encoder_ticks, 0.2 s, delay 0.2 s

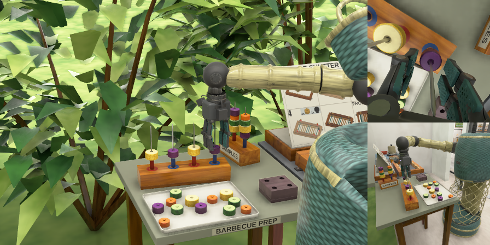R joints 100 18 88 85 100 92 -120, 790 78 133, 0 0 -100, 11 -99 0, 45. Torso joints 567. Camera -918 760 891, 89 -30 -35, -32 -95 -1
3187,2253,3048,3013,3180,3096,686,45,567

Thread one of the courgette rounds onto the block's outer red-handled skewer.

3205,2253,3069,3104,3203,3101,737,46,567
